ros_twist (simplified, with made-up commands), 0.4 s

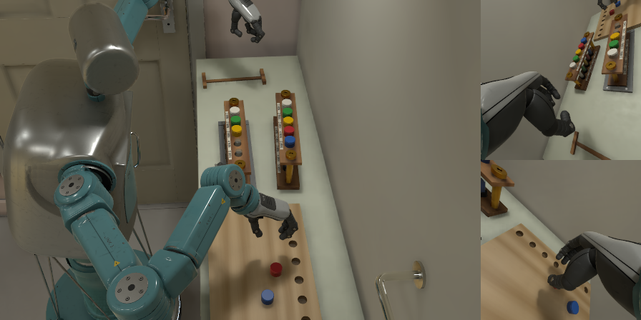R 498 -260 101, 0 0 -100, 100 -1 0, 36, tips 15 21 124, 21 73 125, 4 73 125. L 498 355 210, 0 0 -100, -76 65 0, 19, tips 17 -23 106, 17 -71 107, 6 -43 75. Base. Camera 367 -965 1066, 6 70 -72, 100 -8 0

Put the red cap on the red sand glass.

right_twist: {linear: {x: 0.018, y: -0.112, z: -0.089}, angular: {x: 0.00, y: 0.00, z: 0.00}}
right_gripper: {position: 0.037}
right_thumb: {thumb_x: 0.000, thumb_y: 0.000, thumb_z: 0.000}
right_index: {index_x: 0.000, index_y: 0.000, index_z: 0.000}
right_middle: {middle_x: 0.000, middle_y: 0.000, middle_z: 0.000}
left_twist: {linear: {x: 0.000, y: 0.000, z: 0.000}, angular: {x: 0.00, y: 0.00, z: 0.00}}
left_gripper: {position: 0.019}
left_thumb: {thumb_x: 0.000, thumb_y: 0.000, thumb_z: 0.000}
left_index: {index_x: 0.000, index_y: 0.000, index_z: 0.000}
left_middle: {middle_x: 0.000, middle_y: 0.000, middle_z: 0.000}
cmd_vel: {linear: {x: 0.000, y: 0.000}, angular: {z: 0.000}}
